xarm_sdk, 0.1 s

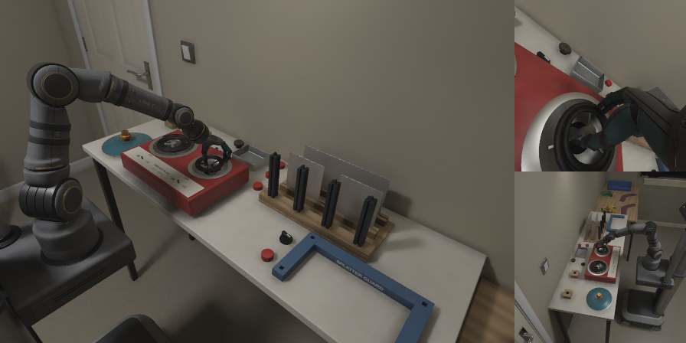R 527 -47 973, -1 1 -100, 94 -34 -1, 55, tips 13 6 105, 18 73 105, 3 74 105. Base. Camera -57 -743 1543, 62 54 -56, 67 -74 2
arm.set_servo_cartesian([526.7, -47.2, 972.7, -179.5, -0.2, 70.0])
arm.set_gripper_position(581)
arm.move_thumb(12.5, 5.9, 104.8)
arm.move_index(17.8, 73.5, 105.3)
arm.move_middle(3.2, 73.7, 105.5)
base.move(0.0, 0.0, 0.0)

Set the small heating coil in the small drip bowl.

arm.set_servo_cartesian([526.5, -47.0, 972.0, -179.5, -0.2, 70.0])
arm.set_gripper_position(578)
arm.move_thumb(12.5, 4.7, 104.8)
arm.move_index(18.4, 74.5, 105.4)
arm.move_middle(3.2, 74.6, 105.3)
base.move(-0.1, -0.2, 0.0)
